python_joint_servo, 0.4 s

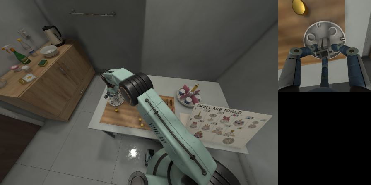R joints -47 65 58 -4 55 3, 442 491 855, 0 0 -100, 69 72 0, 39, tips 0 -27 146, 24 14 146, -23 14 146. Torso joints 319. Base. Camera 39 220 1559, 55 8 -83, 14 -99 0
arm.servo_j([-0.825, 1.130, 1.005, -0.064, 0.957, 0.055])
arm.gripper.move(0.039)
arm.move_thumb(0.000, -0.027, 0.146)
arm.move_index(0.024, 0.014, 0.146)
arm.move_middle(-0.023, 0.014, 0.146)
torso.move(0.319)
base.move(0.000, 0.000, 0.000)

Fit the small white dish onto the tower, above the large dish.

arm.servo_j([-0.826, 1.111, 1.013, -0.064, 0.967, 0.055])
arm.gripper.move(0.024)
arm.move_thumb(0.000, -0.010, 0.139)
arm.move_index(0.003, 0.002, 0.136)
arm.move_middle(-0.002, 0.001, 0.135)
